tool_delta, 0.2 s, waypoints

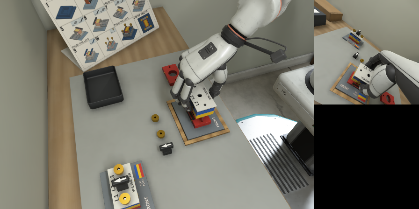R 98 523 416, 0 100 0, -95 0 -30, 48, tips 21 31 176, 34 100 178, 9 101 178, -14 58 83, -30 58 75. Camera 1426, -4 79 61, 100 5 0

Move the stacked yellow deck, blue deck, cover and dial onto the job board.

R502500475500500500485t502519496i499489498m500490497r499501497l500501498
